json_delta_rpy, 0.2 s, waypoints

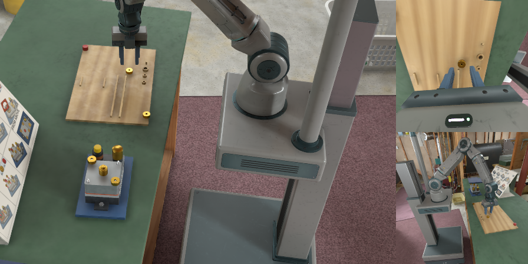R 489 -200 64, -1 0 -100, -98 -22 1, 37. Base. Camera 194 1416 1286, 2 -73 -68, -99 -10 8

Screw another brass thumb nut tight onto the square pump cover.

{"arm": {"position": {"x": 0.2, "y": -0.8, "z": -1.6}, "rotation": {"roll": 0.2, "pitch": -0.2, "yaw": 0.1}}}
